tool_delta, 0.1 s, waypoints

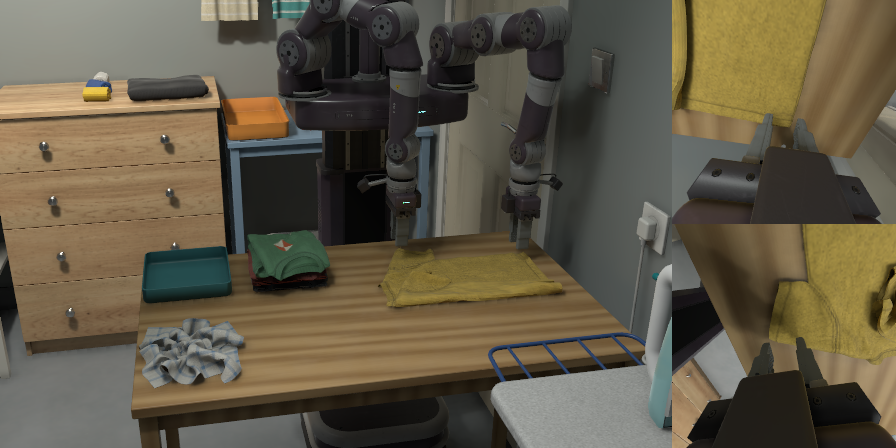R 145 742 1709, -1 100 1, 18 1 -98, 34. L 427 747 1696, 0 100 1, -19 -1 98, 32. Base. Camera 792, 0 38 92, 100 1 0

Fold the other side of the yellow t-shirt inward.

R500495504499500500500 L499499502500500500500 B500500500
